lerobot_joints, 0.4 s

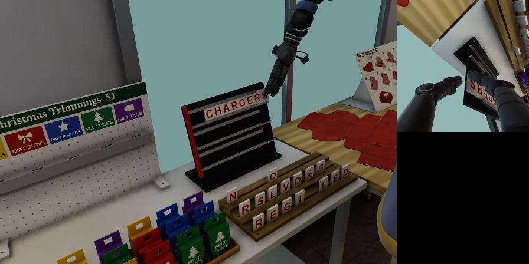R joints 96 71 -107 104 -56 8 -2, 754 -448 238, 23 34 -91, -61 78 14, 30, tips 0 -12 177, 15 19 178, -15 62 178. Torso joints 849. Camera 78 490 627, 69 -58 -43, -67 -74 -9
{"j1.pos": 96.3, "j2.pos": 70.5, "j3.pos": -106.9, "j4.pos": 104.4, "j5.pos": -56.2, "j6.pos": 8.0, "j7.pos": -1.7, "grip.pos": 20, "thumb_x.pos": 0.0, "thumb_y.pos": -12.3, "thumb_z.pos": 176.9, "index_x.pos": 15.2, "index_y.pos": 18.6, "index_z.pos": 177.9, "middle_x.pos": -15.2, "middle_y.pos": 62.4, "middle_z.pos": 178.2, "t1.pos": 849.1}

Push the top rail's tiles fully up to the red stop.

{"j1.pos": 95.5, "j2.pos": 75.2, "j3.pos": -108.6, "j4.pos": 113.8, "j5.pos": -48.0, "j6.pos": -7.8, "j7.pos": -10.1, "grip.pos": 20, "thumb_x.pos": 0.0, "thumb_y.pos": -12.1, "thumb_z.pos": 177.4, "index_x.pos": 15.2, "index_y.pos": 19.2, "index_z.pos": 178.0, "middle_x.pos": -15.2, "middle_y.pos": 62.5, "middle_z.pos": 178.1, "t1.pos": 850.5}
